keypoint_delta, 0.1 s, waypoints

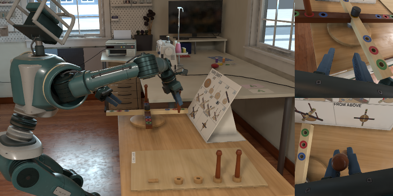R 149 470 1488, 38 91 16, 41 -1 -91, 15. L -176 539 1706, 80 52 -30, -34 -1 -94, 40. Base. Camera 625, 0 29 96, 100 1 0

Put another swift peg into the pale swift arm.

R498496550502500493493500522 L500500500500499500500499500 B500500500
